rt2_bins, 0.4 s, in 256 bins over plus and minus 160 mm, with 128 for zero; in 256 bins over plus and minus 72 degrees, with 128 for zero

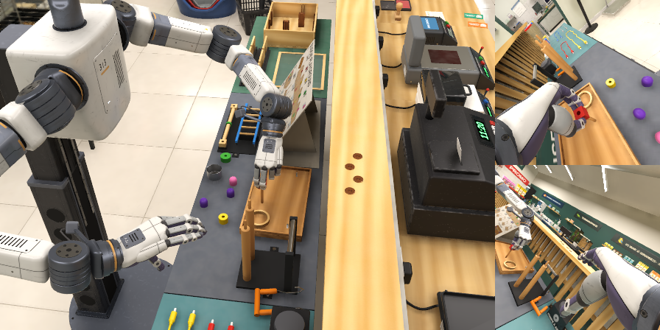R 399 -421 1112, 49 42 -77, 59 49 64, 96, tips 15 -12 123, 21 106 124, 4 106 125, -13 107 122, -28 104 102. L 515 28 908, -3 -1 -100, 5 100 -1, 19, tips 15 -31 124, 24 -65 125, 7 -65 125, -10 -42 56, -22 -42 51. Camera 659 -1074 1887, -13 76 -64, 99 15 -2

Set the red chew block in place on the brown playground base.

0 128 128 128 128 128 128 0 128 128 128 128 128 128 128 128 128 128 128 128 128 128 128 128 128 96 128 128 128 245 128 128 128 128 128 128 128 128 128 128 128 128 128 128 128
